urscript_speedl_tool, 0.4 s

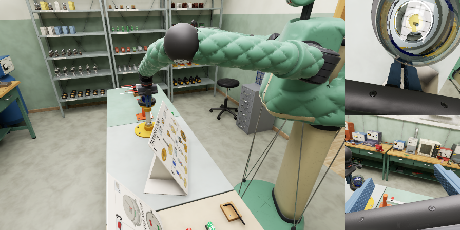R 32 145 1520, -90 7 -43, -42 -37 83, 110. L -153 480 1064, 0 100 1, 96 0 28, 7. Base. Camera 1474, -1 46 89, 100 2 0

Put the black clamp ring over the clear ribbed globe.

speedl(in_tool([-0.002, 0.001, 0.004, 0.00, 0.00, 0.00]), a=5) # right
rq_move(0) # right
speedl(in_tool([-0.001, -0.003, -0.024, 0.00, 0.00, 0.00]), a=5) # left
rq_move(255) # left
set_base([0.000, 0.000, 0.000])
